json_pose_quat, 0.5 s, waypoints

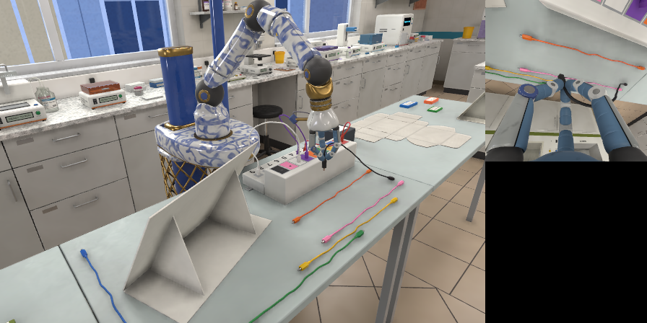R 566 54 196, 10 11 -99, 23 97 13, 3, tips 0 -13 146, 7 2 147, -7 3 146. Base. Camera 1066 -696 593, -69 58 -42, 66 75 -4
{"arm": {"position": [0.566, 0.054, 0.196], "rotation": [0.043, 0.117, 0.990, 0.059], "gripper": 0.003, "thumb": [0.000, -0.013, 0.146], "index": [0.007, 0.002, 0.147], "middle": [-0.007, 0.003, 0.146]}, "base": [0.000, 0.000, 0.000]}

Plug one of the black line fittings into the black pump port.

{"arm": {"position": [0.451, 0.036, 0.249], "rotation": [0.031, 0.230, 0.969, 0.079], "gripper": 0.000, "thumb": [0.000, -0.008, 0.144], "index": [0.004, -0.001, 0.144], "middle": [-0.003, 0.000, 0.144]}}
